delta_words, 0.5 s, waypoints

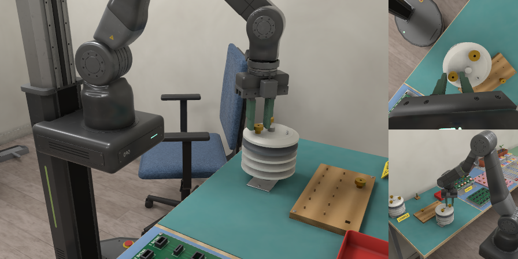R 152 320 794, 0 100 0, 96 0 27, 30. Base. Camera 480, 0 39 92, 100 0 0

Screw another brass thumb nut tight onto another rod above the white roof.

R left 1 ccw 47 B500500500
